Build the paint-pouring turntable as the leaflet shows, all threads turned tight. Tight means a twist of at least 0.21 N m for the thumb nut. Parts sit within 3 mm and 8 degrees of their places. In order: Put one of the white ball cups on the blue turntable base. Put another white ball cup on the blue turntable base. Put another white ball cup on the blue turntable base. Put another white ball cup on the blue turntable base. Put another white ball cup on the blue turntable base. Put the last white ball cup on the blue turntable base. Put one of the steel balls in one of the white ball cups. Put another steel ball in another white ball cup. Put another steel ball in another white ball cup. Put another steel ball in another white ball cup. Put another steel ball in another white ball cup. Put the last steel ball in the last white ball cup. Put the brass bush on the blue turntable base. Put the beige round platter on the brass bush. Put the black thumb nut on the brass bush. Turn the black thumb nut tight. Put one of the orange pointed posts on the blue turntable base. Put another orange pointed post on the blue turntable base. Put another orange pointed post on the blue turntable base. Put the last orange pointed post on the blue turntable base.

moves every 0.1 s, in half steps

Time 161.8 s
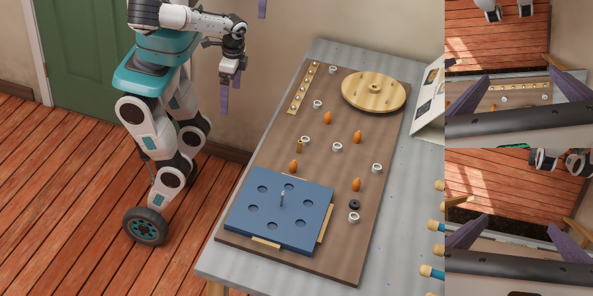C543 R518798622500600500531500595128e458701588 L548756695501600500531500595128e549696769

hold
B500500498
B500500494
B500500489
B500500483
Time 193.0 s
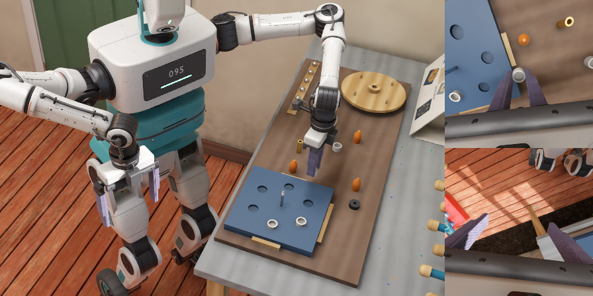C543 R452788496500600500580500560128e380699508 L575811556501600500552499585026e587729631

L408496453e490484435
L410496450e484482424
L410496448e479486421
L412496446e475490419
L416496442e469496417
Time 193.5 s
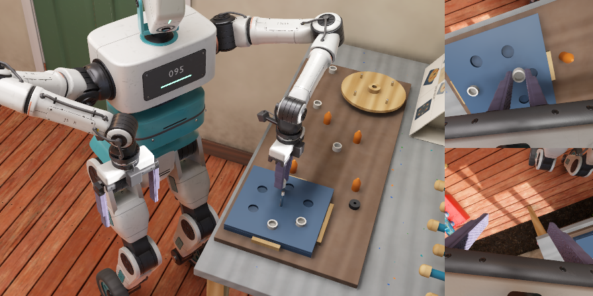C543 R452788496500600500580500560128e381699508 L551810542501600500552499585026e583725610

L418496439e464498417
L426502442e461500423
L439508449e463502436
L455518460499500502500
L470522474
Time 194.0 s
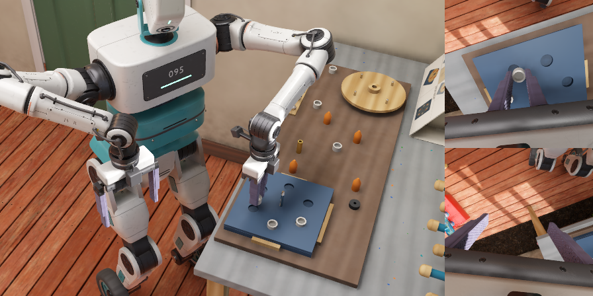C543 R452788496500600500580500560128e380699508 L534812528500600500552500585026e573726591

L485520487
L497516495
L501508498
hold
hold
L500502500
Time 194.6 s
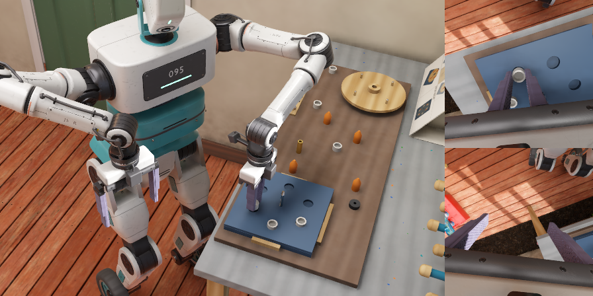C543 R452788496500600500580500560128e380699508 L533815527500600500552500585026e572728588

L500506500
L500510500
L500512500
L500512500
L500510500
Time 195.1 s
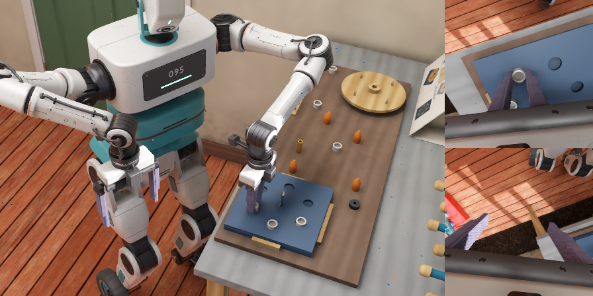C543 R452788496500600500580500560128e380699508 L533818527500600500552500585026e572729588

L500508500
hold
L500502500
hold
hold
L500502500500500500514
L500500500
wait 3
L500498500
L500496500
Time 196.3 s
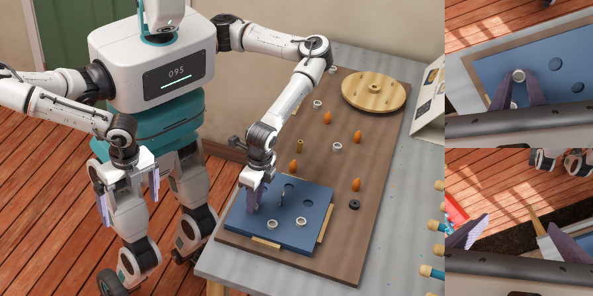C543 R452788496500600500580500560128e380699508 L533818527500600500552500585030e572730588

L501490498
L502476501
L508462507
L521452521
L539448537
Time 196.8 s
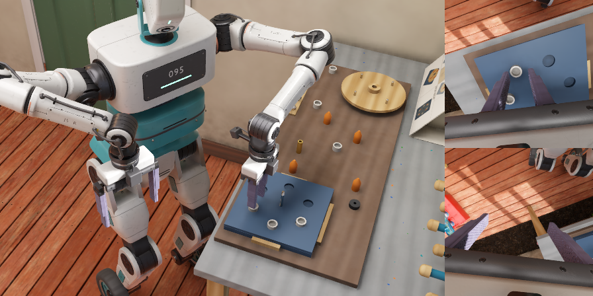C543 R452788496500600500580500560128e380699508 L534812528500600500552500585040e574726592

L557460553
L566476564e536486577
L572490569e535494584
L572498569e531504586
L572506569e527512588
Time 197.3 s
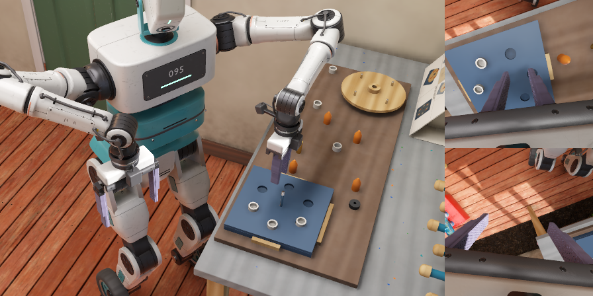C543 R452788496500600500580500560128e380699508 L553804546500600499552501585040e583723614

L572510569e523516589
L574512568e517518587
L574516568e511522584
L572518569e505524582
L572518569e499522579
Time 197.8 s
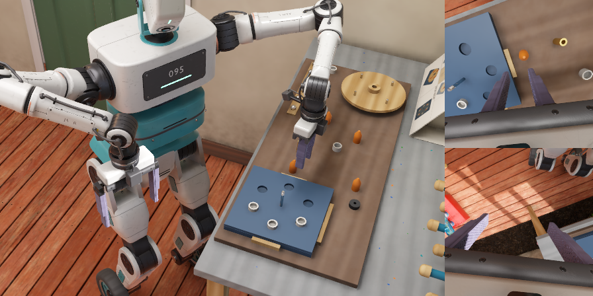C543 R452788496500600500580500560128e380699508 L571808563500600499552501585040e587729638

L574516568e495522575
L574516568e491522574
L572516569
L571516568
L566516561
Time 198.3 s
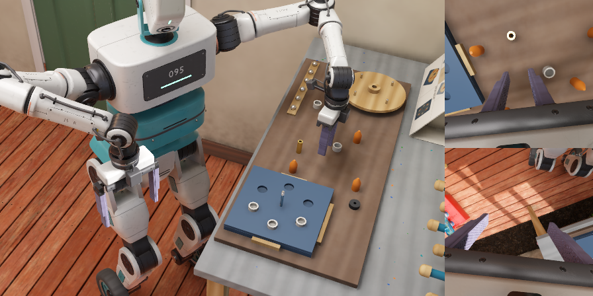C543 R452788496500600500580500560128e380699508 L592813584500600500552501585040e584736658

L559514554
L547514544
L538514533
L523514520
L511512509
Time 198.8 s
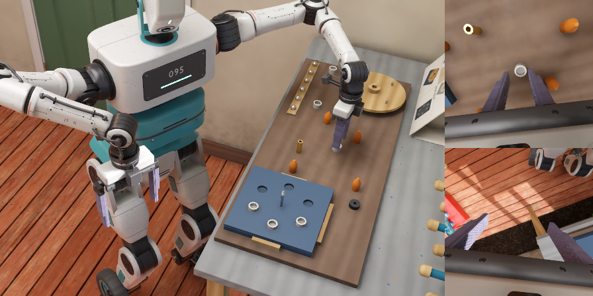C543 R452788496500600500580500560128e380699508 L604817595500600500552500585040e582740666

hold
hold
L500500500
hold
L500502500
L497510500
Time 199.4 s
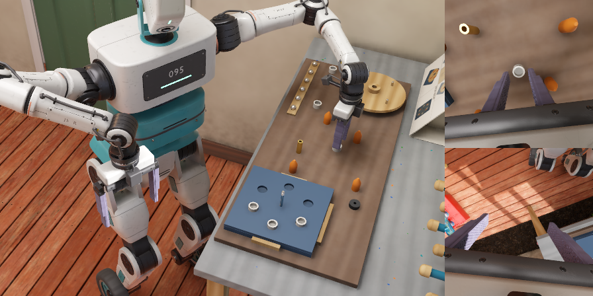C543 R452788496500600500580500560128e380699508 L604818595500600500552500585040e582740666

L496518502
L497520503
L500518503500500500490
L500512500
L500508500
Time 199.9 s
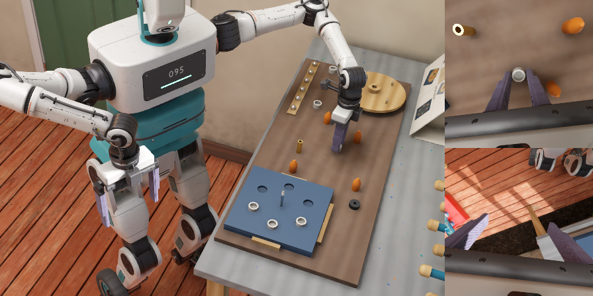C543 R452788496500600500580500560128e380699508 L604822596500600500552500585030e582741666

hold
hold
L500500500500500500488
hold
L498498499
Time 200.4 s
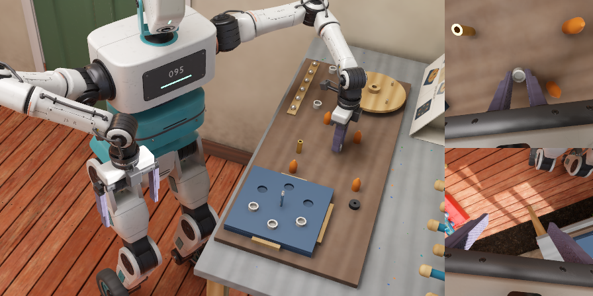C543 R452788496500600500580500560128e380699508 L604823596500600500552500585027e582741666

L497492495
L494484489
L487480472
L477480453
L467482434e518474446
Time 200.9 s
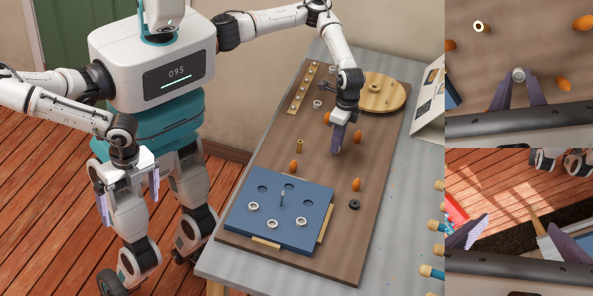C543 R452788496500600500580500560128e380699508 L600818588500600500552500585026e583739662

L461482420e520470429
L459482413e516470424
L456484413e512476423
L458482415
L456482416
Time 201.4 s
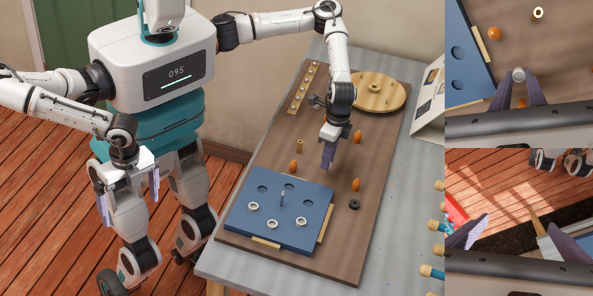C543 R452788496500600500580500560128e380699508 L589813565500600501552499585026e588732640

L458482415
L458482415
L458486415
L459490416
L461498423e481494425
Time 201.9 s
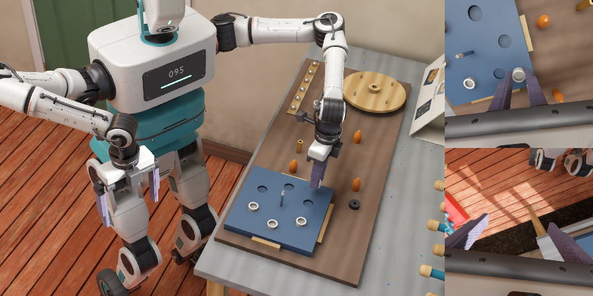C543 R452788496500600500580500560128e380699508 L577810541500600501552499585026e585729617

L466506433e480498435
L477518453e486508453
L485528471e491512471
L493524486
L498514496
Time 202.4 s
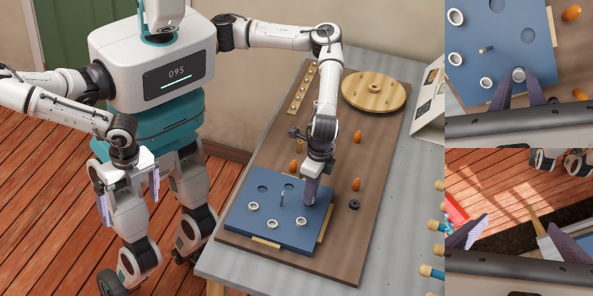C543 R452788496500600500580500560128e380699508 L572815532500600500552500585026e582730605

L500506500
hold
hold
L500502503
L500506503
L500510503
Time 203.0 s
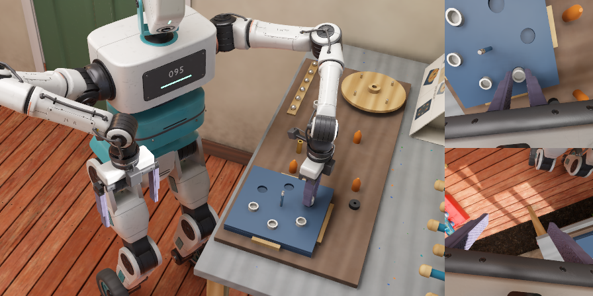C543 R452788496500600500580500560128e380699508 L572816532500600500552500585026e582731605

L500512500
L500510500
L500510500
L500508500
L500506500
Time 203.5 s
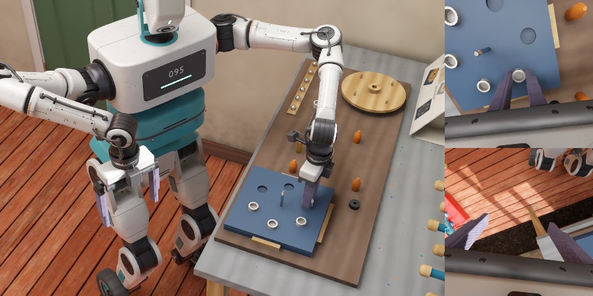C543 R452788496500600500580500560128e380699508 L572818532500600500552500585026e582732605

hold
hold
L500502500500500500513
L500500500
hold
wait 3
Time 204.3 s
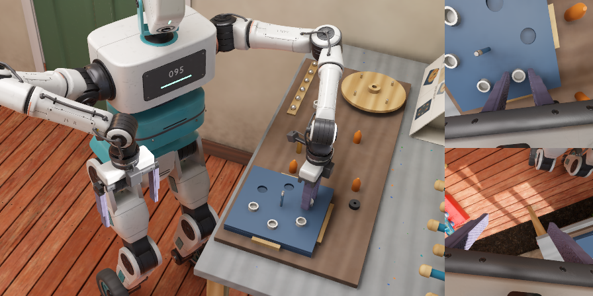C543 R452788496500600500580500560128e380699508 L572818532500600500552500585039e582732605

L500496500
L500490500
L502476504
L504462514
L508456542500498500500
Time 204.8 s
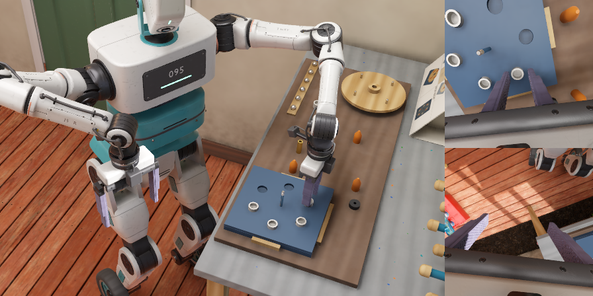C543 R452788496500600500580500560128e380699508 L573815533500600500552500585039e583730607

L514460571500496500503
L520470592
L521482601502496501500e516492602
L521492606e511500606
L521498609502498501500e504510607
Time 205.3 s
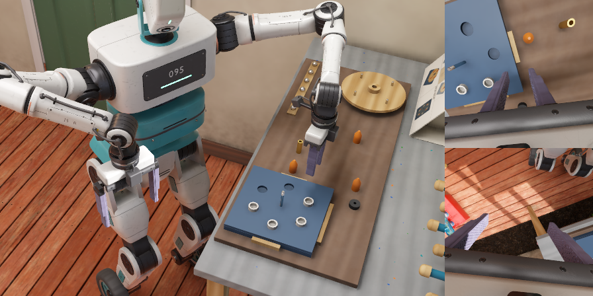C543 R452788496500600500580500560128e380699508 L578806558500600499549500587042e587727632

L522500608502496501500
L521500606
L521500606503498500500
L522500608503498500500
L524500609503496500500
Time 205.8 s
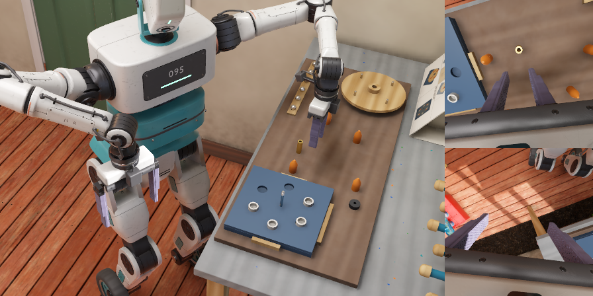C543 R452788496500600500580500560128e380699508 L583806585500600500547500588042e583736663

L522500608
L522500608500498500500
L524500606500496500500
L524502606503496500500e435558571
L524502606
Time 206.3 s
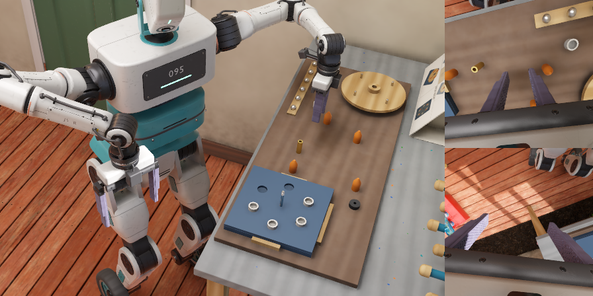C543 R452788496500600500580500560128e380699508 L589806614500600499544501590042e566752688

L522506608503498500500e430536555
L522512608503496500500e428508554
L523520598503496500500e435482549
L519526581501496498500
L514534560501496498500
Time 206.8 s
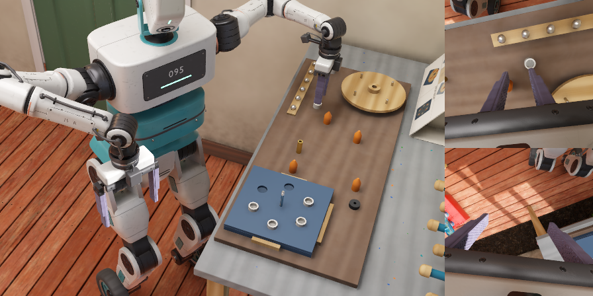C543 R451788496500600500580500560128e380699508 L594810642500600500542501591042e548755702

L509536538
L505530518
L500518506501498498500
L500508500
hold
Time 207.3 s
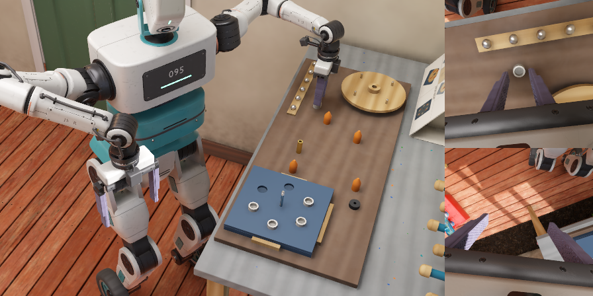C543 R452788496500600500580500560128e380699508 L596817649500600500540500592042e544755704

hold
L500500500
L500502500
L497510503
L496518505
L497520503
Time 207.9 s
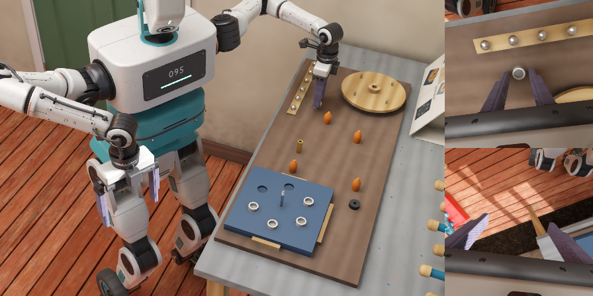C543 R452788496500600500580500560128e380699508 L595820649501600500540500592042e543755704

L499518502500500500487
L499514502
L500508500
hold
hold
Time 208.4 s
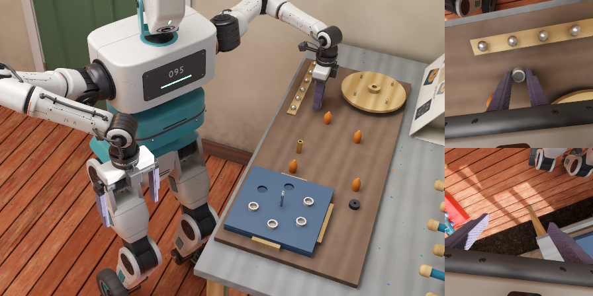C543 R452788496500600500580500560128e380699508 L595822649500600500540500592029e543754704

L500500500500500500489
hold
L500498500e498508499
L498490499
L498478496
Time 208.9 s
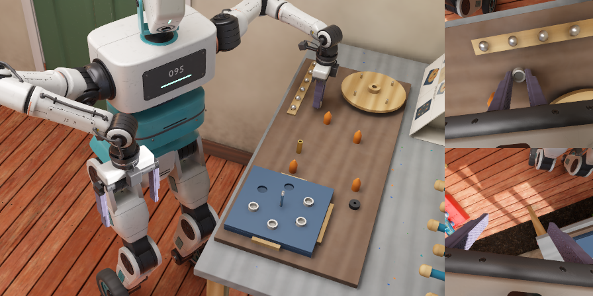C543 R452788496500600500580500560128e380699508 L595821649501600500540500592027e543755704

L494458489
L487444478
L477442456
L466448433500500503500
L456460416
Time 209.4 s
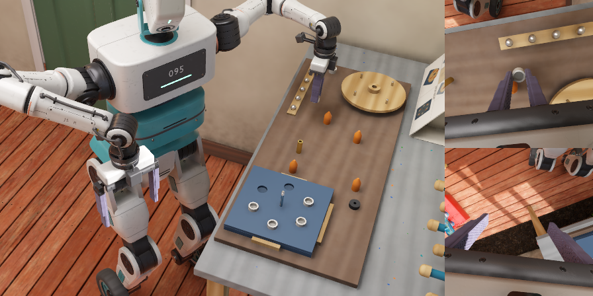C543 R452788496500600500580500560128e381699508 L589807637500600500540500592027e549753701

L452474412
L452486410
L450494408
L450500408
L450504408
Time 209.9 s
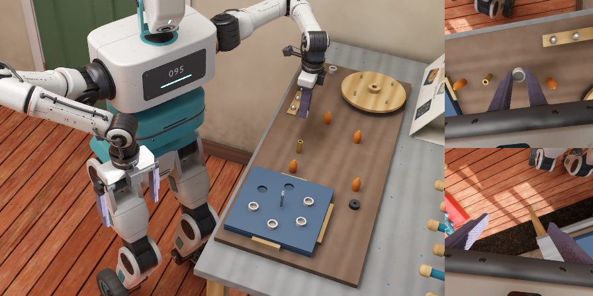C543 R452788496500600500580500560128e381699508 L576804612500600501540499592027e566746689

L452506407
L450508408
L450510408
L452512410
L453512408e540480386
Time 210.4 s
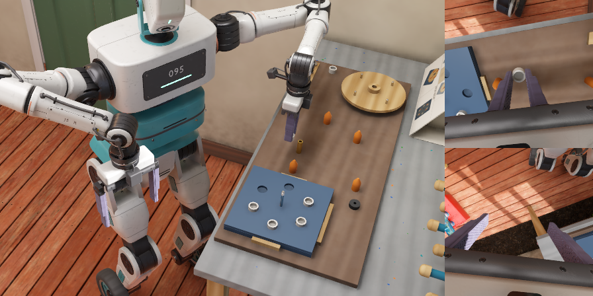C543 R452788496500600500580500560128e381699508 L562807587500600500540500592027e583740662

L453512408e529480382
L452510410e520484384
L452512410
L452512410
L452512410500500500500
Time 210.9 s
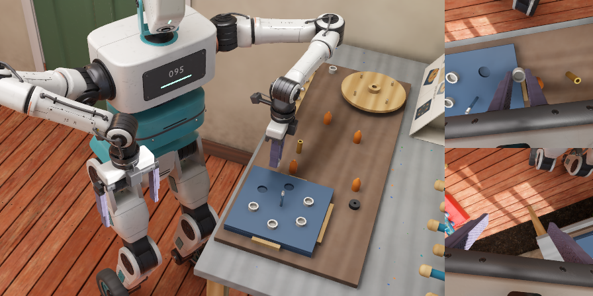C543 R452788496500600500580500560128e381699508 L550810565500600500540500592027e588737629

L456510416
L463510427
L470512444
L478516459e486502456
L489516477
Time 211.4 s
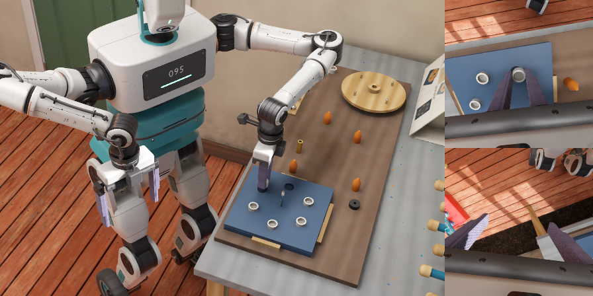C543 R452787496500600500580500560128e381699508 L540814546500600501540499592027e584738607

L497512492
L500506500
L502502501
hold
hold
L500502500
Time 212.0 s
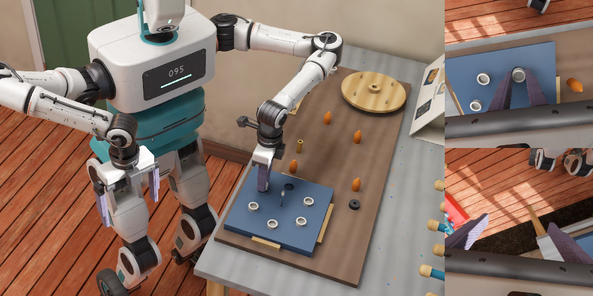C543 R452788496500600500580500560128e380699508 L540815546500600500540500592027e584738607

L498504499
L498508499
L500512500
L500512500
L500510500
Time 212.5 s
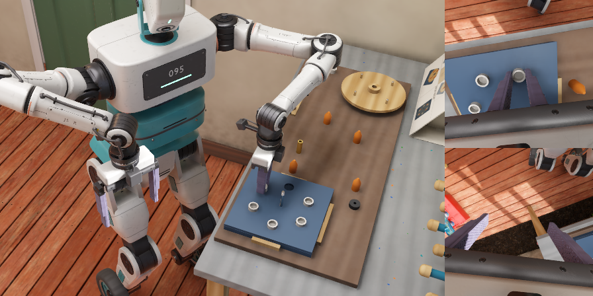C543 R452788496500600500580500560128e381699508 L540818546500600500540500592027e583739606

L500508500
hold
L500504500
hold
hold
L500502500500500500513
L500500500
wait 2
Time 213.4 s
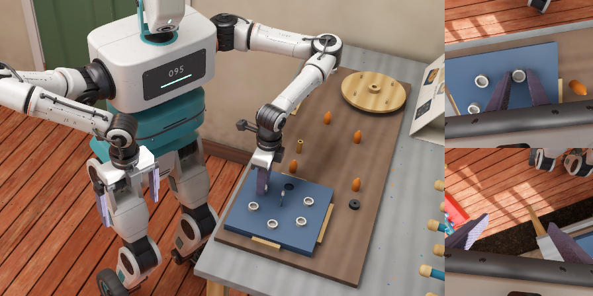C543 R452788496500600500580500560128e380699508 L540818546500600500540500592040e583740606

hold
L500498500
L500496500
L500490500
L503476503500498500500
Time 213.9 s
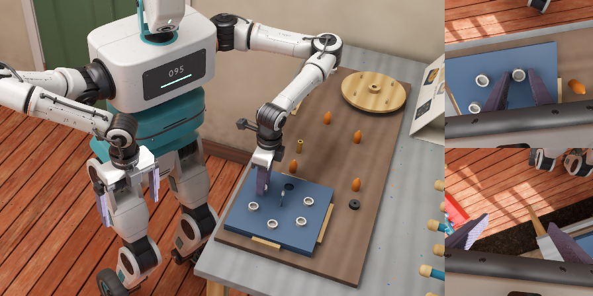C543 R452788496500600500580500560128e381699508 L540817546500600500540500592040e583739606

L506462508500494500500
L522452527500490500500
L539450550500488500503
L551462569500488500500
L557478580502488501500
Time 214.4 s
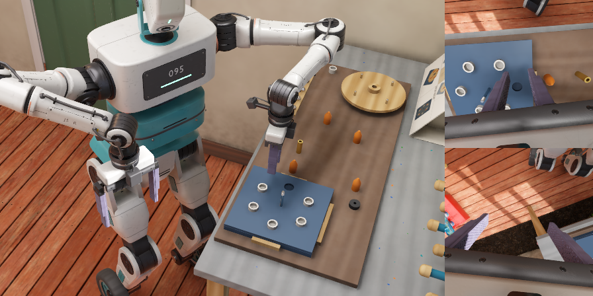C543 R452788496500600500580500560128e380699508 L550806558500600500530500595043e587735620

L561488585502488501500
L561494588500490500500e500502615
L560500590501490498500
L558504588503488500500
L558506588503488500500
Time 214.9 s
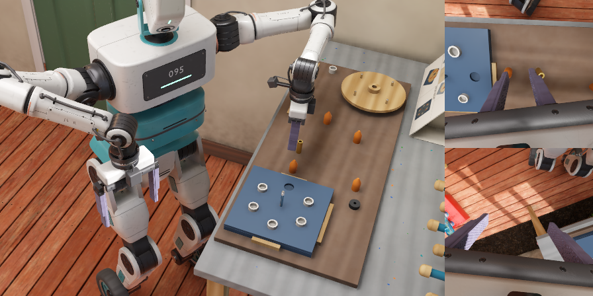C543 R452788496500600500580500560128e380699508 L566805582500600500520500598043e586738652

L557506590501488498500
L555506591501488498500
L554506590500488500500
L553506592500488500500
L551506593501488498500
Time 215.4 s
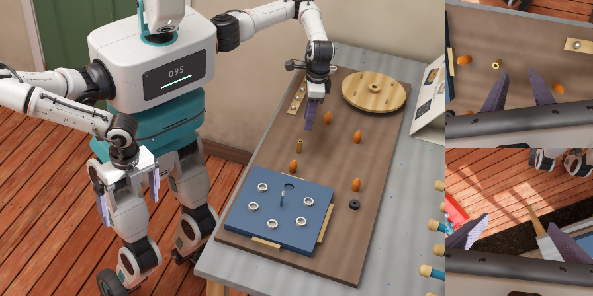C543 R452788496500600500580500560128e380699508 L580807607499600499509501600043e573744680

L550506595503488500500e439522569
L548506593503488500500e440524562
L548506593501488498500e441520552
L547504595501488498500e442516545
L544504595501488498500e446514537
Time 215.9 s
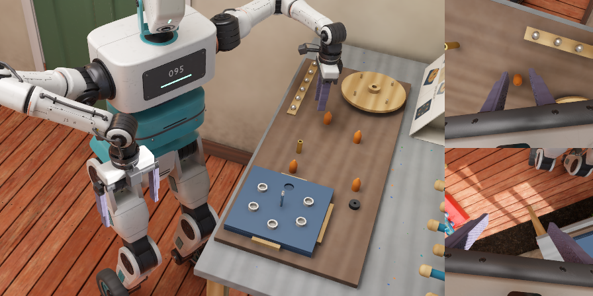C543 R452787496500600500580500560128e380699508 L593808633500600499497501600043e556750697

L544506598501488498500
L543506599503488500500
L542506598501488498500
L539506598501488498500e467508516
L539506598501488498500e472508513
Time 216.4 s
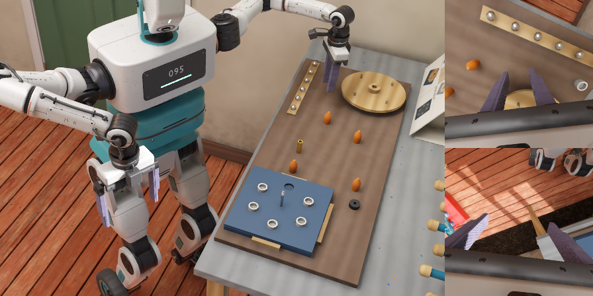C543 R452788496500600500580500560128e380699508 L604810660499600499486501599043e544751704

L539504598501488498500e478506510
L537504600501488498500e486498507
L535506600501488498500e490496505
L532508600503488500500e496498502
L528510592503488500500e501502498
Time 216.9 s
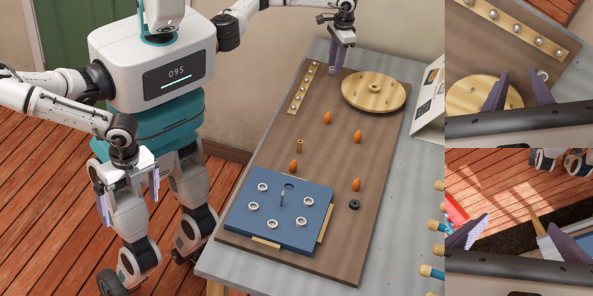C543 R452787496500600500580500560128e380699508 L614811688499600499475500597043e541752705

L525514581501488498500
L521520561501488498500
L514524544501488498500
L509522524501492498500
L503516508501494498500
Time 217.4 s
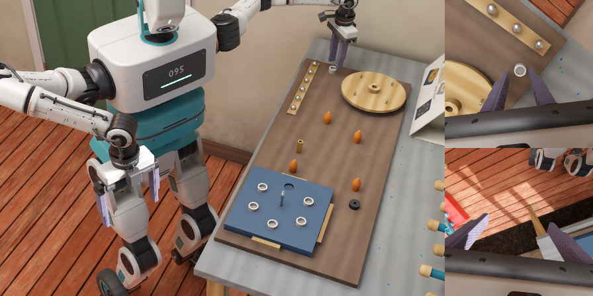C543 R452788496500600500580500560128e380699508 L617816700500600499466501594043e542752705

L502508501
hold
hold
L497502500
L494504500
L493510502
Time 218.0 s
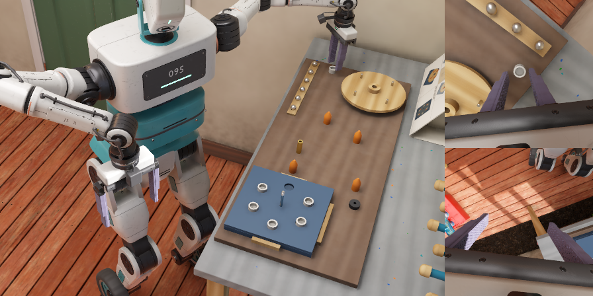C543 R452788496500600500580500560128e380699508 L617818701500600500465500594043e542752705

L496516502
L497518500
L500516500500500500487
L500512500
L500508500
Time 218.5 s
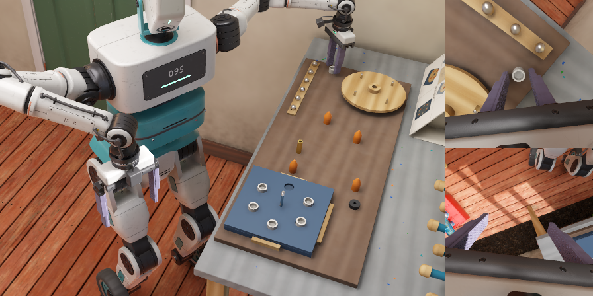C543 R452788496500600500580500560128e380699508 L616822701500600500465500594043e541753705

hold
hold
L500500500500500500488
hold
L500498500
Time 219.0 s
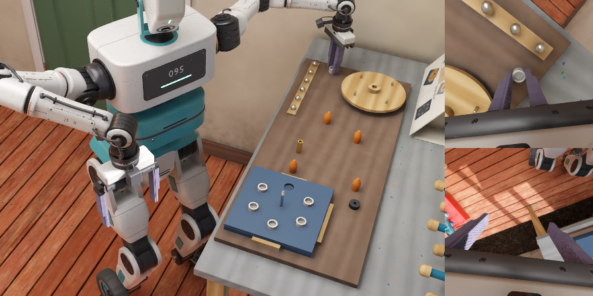C543 R452788496500600500580500560128e380699508 L616822701500600500465500594026e541753705

L500488497
L498476493e500504500
L492464479
L485454460
L474456432
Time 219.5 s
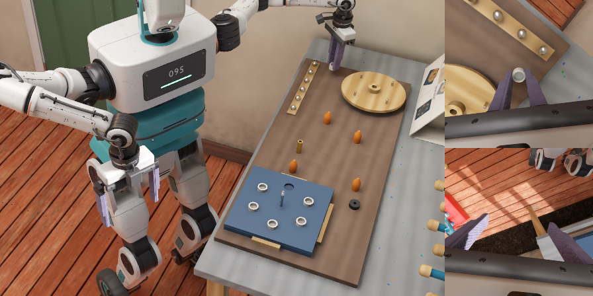C543 R452788496500600500580500560128e380699508 L615815696501600500465500594026e540752706

L467466410e492498503
L461476399e500502500
L461484396e504502498
L459492395e514504493
L461494393e522502490
